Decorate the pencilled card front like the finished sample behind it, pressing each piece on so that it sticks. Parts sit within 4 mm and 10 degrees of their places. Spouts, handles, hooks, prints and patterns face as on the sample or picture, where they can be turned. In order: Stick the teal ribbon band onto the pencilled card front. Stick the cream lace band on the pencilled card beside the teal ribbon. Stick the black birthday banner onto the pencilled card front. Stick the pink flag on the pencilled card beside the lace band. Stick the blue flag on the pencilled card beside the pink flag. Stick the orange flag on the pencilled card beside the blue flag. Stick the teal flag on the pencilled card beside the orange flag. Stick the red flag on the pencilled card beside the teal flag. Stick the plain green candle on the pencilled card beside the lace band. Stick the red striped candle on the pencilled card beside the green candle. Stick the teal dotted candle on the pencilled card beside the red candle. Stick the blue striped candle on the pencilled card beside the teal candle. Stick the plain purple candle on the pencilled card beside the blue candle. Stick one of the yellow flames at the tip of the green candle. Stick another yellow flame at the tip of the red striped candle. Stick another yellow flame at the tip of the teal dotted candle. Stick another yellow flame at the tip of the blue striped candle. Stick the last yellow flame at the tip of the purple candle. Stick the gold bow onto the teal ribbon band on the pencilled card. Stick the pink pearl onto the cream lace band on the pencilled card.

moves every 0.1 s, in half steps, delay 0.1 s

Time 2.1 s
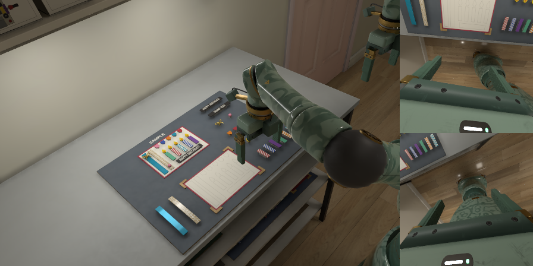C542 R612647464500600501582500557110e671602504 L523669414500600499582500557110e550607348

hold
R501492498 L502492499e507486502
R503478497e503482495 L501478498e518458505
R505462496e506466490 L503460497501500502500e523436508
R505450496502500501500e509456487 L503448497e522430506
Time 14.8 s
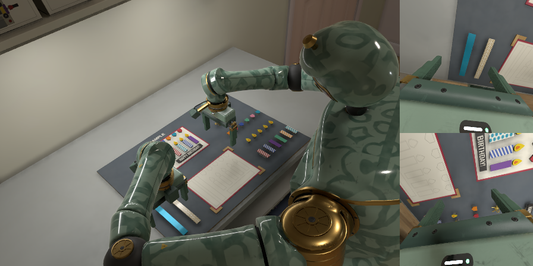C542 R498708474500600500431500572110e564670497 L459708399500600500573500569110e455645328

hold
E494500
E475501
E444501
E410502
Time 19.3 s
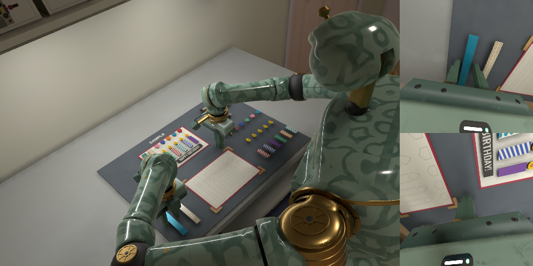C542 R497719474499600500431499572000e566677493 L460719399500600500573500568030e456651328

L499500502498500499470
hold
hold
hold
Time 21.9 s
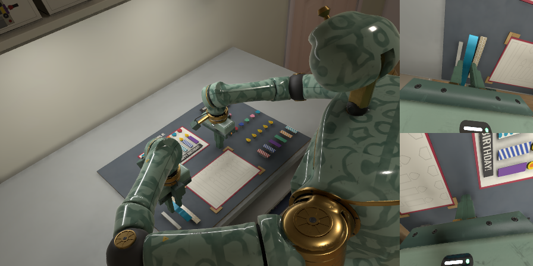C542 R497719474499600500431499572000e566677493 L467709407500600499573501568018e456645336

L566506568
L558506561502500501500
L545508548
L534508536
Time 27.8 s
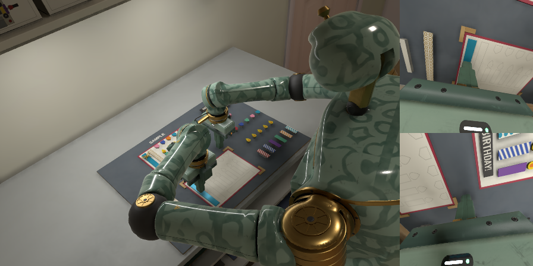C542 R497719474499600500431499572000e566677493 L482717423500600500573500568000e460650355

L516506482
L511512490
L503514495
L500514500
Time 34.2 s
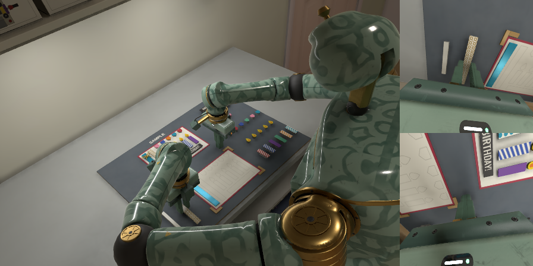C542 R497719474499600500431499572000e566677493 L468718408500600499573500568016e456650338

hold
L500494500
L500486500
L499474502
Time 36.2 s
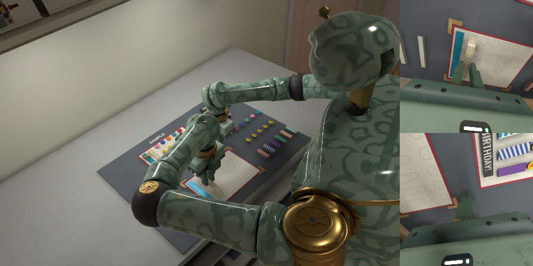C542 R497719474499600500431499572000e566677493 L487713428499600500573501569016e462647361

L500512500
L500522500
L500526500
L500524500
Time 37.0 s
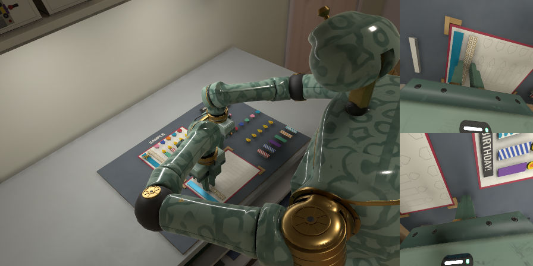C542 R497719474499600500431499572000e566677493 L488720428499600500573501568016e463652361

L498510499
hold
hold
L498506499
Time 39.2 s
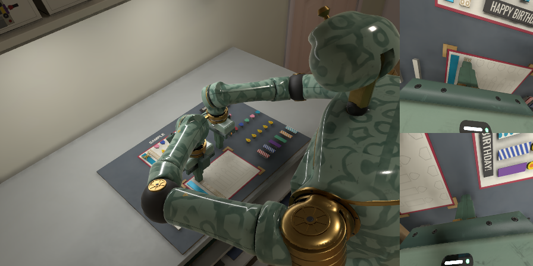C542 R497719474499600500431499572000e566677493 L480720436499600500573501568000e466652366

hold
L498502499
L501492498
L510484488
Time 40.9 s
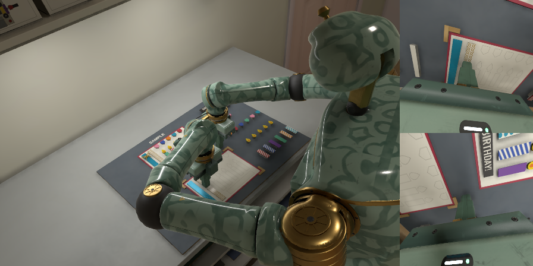C542 R497719474499600500431499572000e566677493 L485719430499600500573501568000e463651363

L520494480
L519506481
L512514489
L502514497
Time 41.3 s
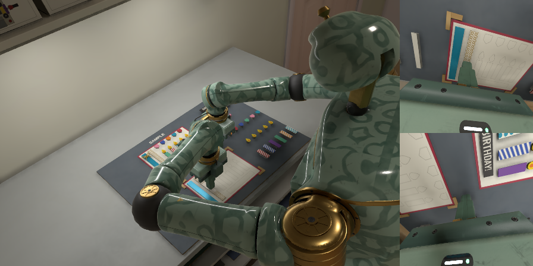C542 R497719474499600500431499572000e566677493 L489717426499600500573501568000e462650360

L500514500
L499514502
hold
hold
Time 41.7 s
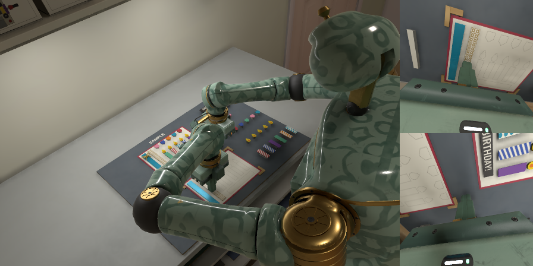C542 R497719474499600500431499572000e566677493 L490719426499600500573500568000e462651360

L500502500
L501492498
L510484488e497496491
L521482478
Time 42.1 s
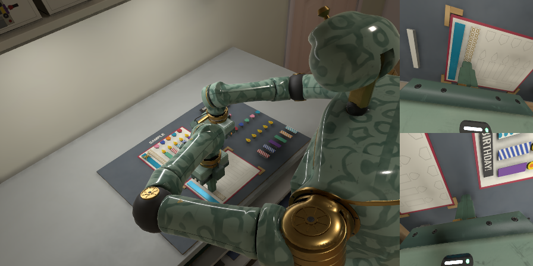C542 R497719474499600500431499572000e566677493 L490719425499600500573501568000e462650360

L526496474
L521506478
L511512486498500499500
L503514495
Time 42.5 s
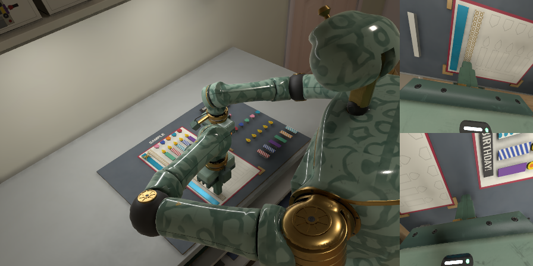C542 R497719474499600500431499572000e566677493 L495718420499600500573500568000e461650357

L500514500
L501514503
hold
hold
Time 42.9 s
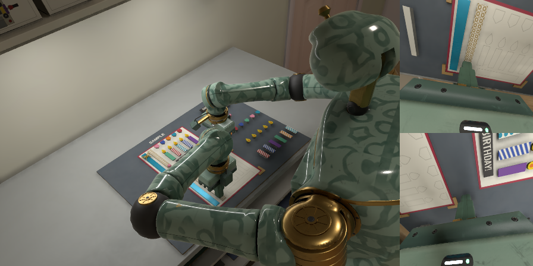C542 R497719474499600500431499572000e566677493 L495719420499600500573501568000e461651357

R502496501 L500500500
R502484501 L500486500
R501468503e495486508 L500468500
R500460507500500500528 L499454497500500500540
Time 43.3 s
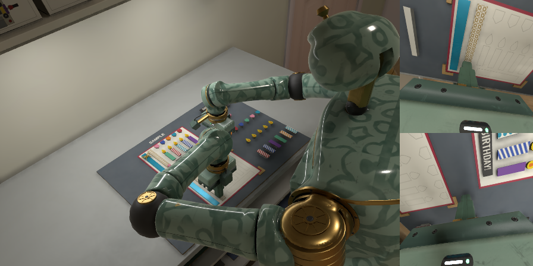C542 R497718474500600500431500572000e565676494 L495719420500600499573501568000e461650357

R497468531 L487450487500500500540
R493480559 L467450474500500500540
R492492583 L443462456500500500520
R491498596 L425476440
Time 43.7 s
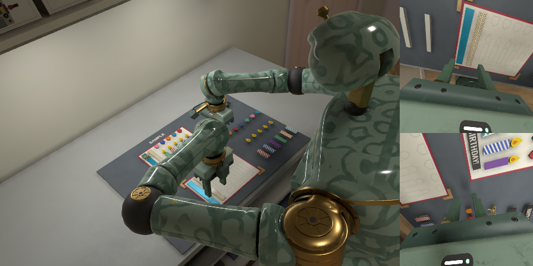C542 R496711483500600500431500572028e566672497 L490707416499600500573501568060e457642350

R492502602 L416484432
R490502601 L416484432
R492502602 L416484434e497502412
R490502601 L415484433
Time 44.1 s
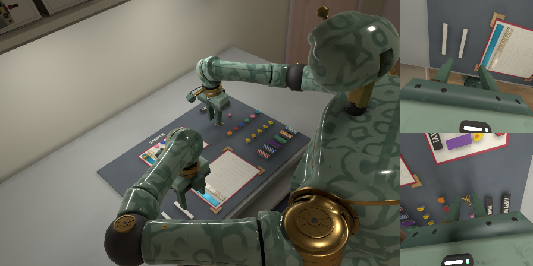C542 R494712502500600500431500572028e565670497 L474704404500600500573500568060e455640334

R490502593 L414486430
R491502580 L417486433
R496502566 L423484439500500500500
R495504552 L433486445
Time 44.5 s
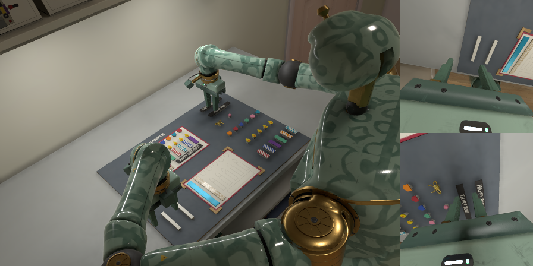C542 R492712522500600499431500572028e559666496 L456701389500600500573500568060e456640317

R497508534 L445490455
R497512519 L459492467
R498508511 L474494478
R500504504 L484496488
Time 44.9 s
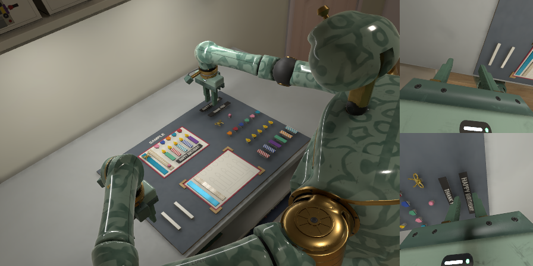C542 R491714530500600500431500572028e555662495 L444698380500600500573500568060e458639309

L493498493
hold
R501500498
hold
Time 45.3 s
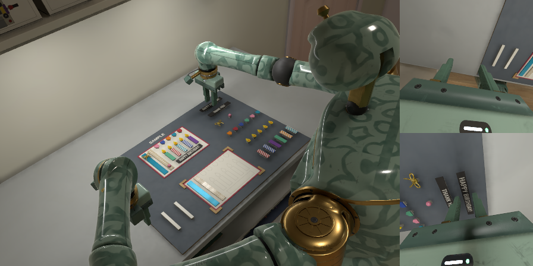C542 R491714531499600500431499572028e554662495 L441698378500600500573500568060e458639308

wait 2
R498506499
R498512499
R499510497
R501504498
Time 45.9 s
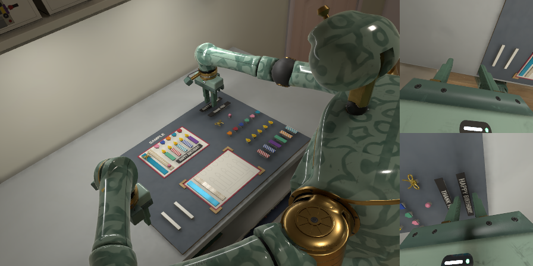C542 R491716531500600500431499573028e554663494 L441698378500600500573500568060e458639308

hold
hold
R500500500500500500472
hold
hold
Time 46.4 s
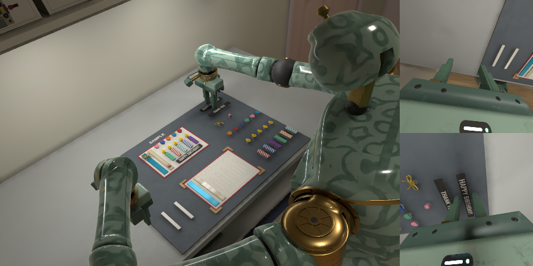C542 R491717531500600500431499572017e554663494 L441698378500600500573500568060e458639308

hold
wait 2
R501492498
R501482498
R503472495
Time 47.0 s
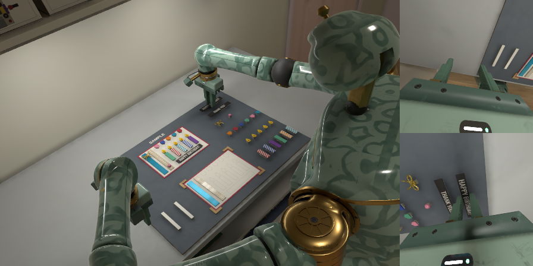C542 R491716531500600501431499573017e554663494 L441698378500600500573500568060e458639308

R505468484
R509476456
R515490429
R521500409
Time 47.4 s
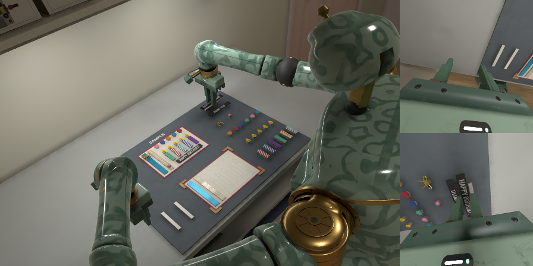C542 R492710524499600501431499572017e558664496 L441698378500600500573500568060e458639308

R524502396
R525504388
R526504386
R525504388e519518500
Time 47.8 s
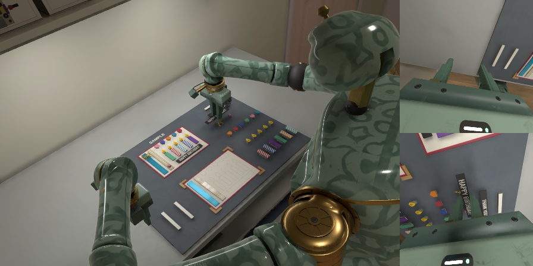C542 R497711502499600501431498572017e567671498 L441698378500600500573500568060e458639308

R524504389
R522504388
R523504386
R525504388
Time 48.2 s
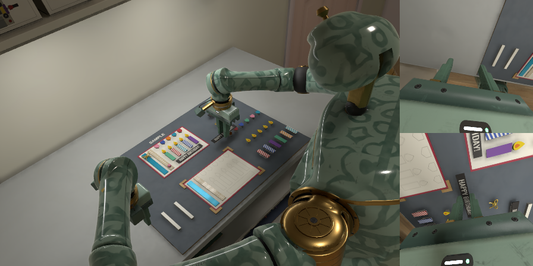C542 R502712479500600501431499572017e570673498 L441698378500600500573500568060e458639308

R525504388e481510485
R523502386e472510480
R522502388499500502500e465508477
R520502399e463506476
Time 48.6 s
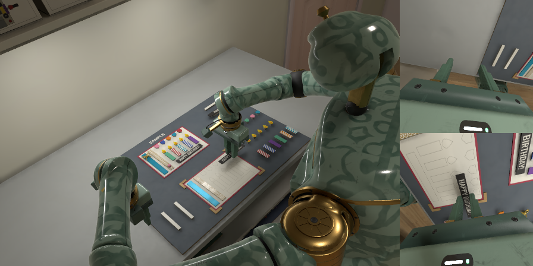C542 R507713455500600501431499572017e566675495 L441698378500600500573500568060e458639308

R520504410e464506475
R516504427
R512504444
R508508462
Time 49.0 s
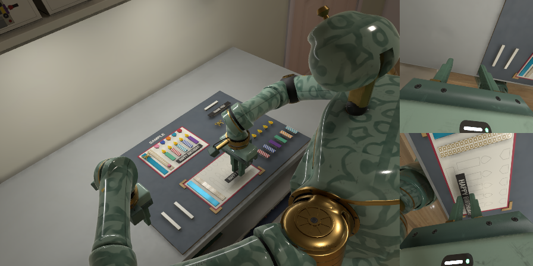C542 R511714436499600500431499572017e557676489 L441698378500600500573500568060e458639308

R505510477
R504508491
R502504497
hold
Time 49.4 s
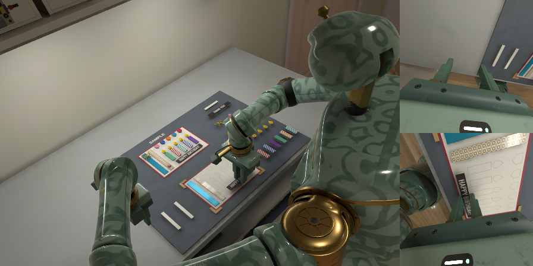C542 R511716433499600500431500572017e556677487 L441698378500600500573500568060e458639308

R500500500
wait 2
R500506500
R500514500500502500500
R501516498
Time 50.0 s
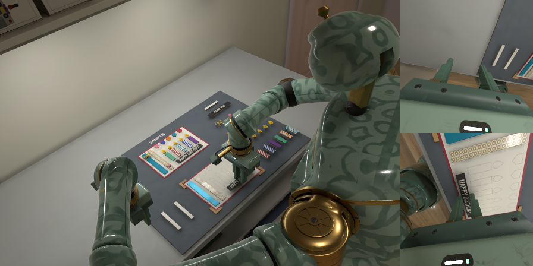C542 R511717433499600500431499572017e557678487 L441698378500600500573500568060e458639308

R503514499
hold
hold
hold
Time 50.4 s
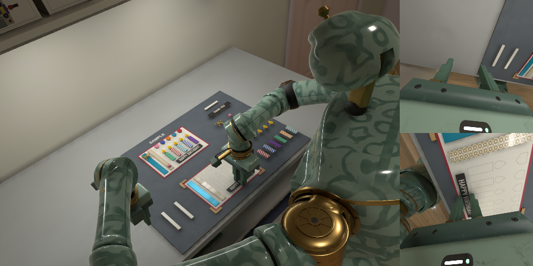C542 R511719433499600500432499573017e557679486 L441698378500600500573500568060e458639308

R500502500
R500500500500500500510
R500498500500500500506
R501498498
hold
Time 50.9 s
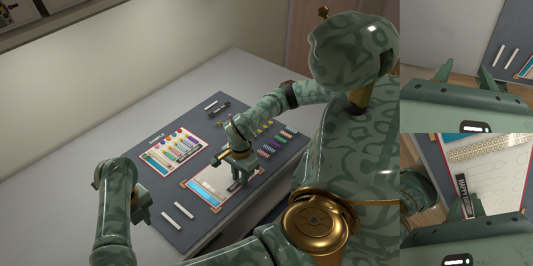C542 R511719433500600500432500573023e557679486 L441698378500600500573500568060e458639308

hold
hold
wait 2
R500486500
R497474498500500500478e489486502
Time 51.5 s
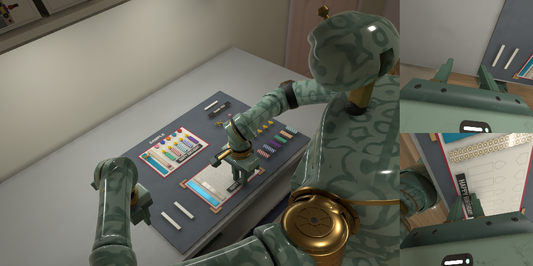C542 R511718433499600500432500573023e557678487 L441698378500600500573500568060e458639308

R485476486
R475488472
R470500469
R472508473
